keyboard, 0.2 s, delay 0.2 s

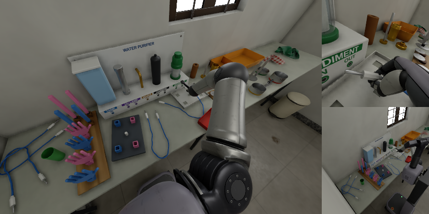R 203 586 599, -35 84 42, 76 0 65, 0, tips 9 40 100, 16 38 101, 5 38 52, -8 36 47. Base. Head -29 53. Camera 624, 0 80 60, 100 0 0

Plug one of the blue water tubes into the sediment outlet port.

> a1 w4 thumb 0 1 0
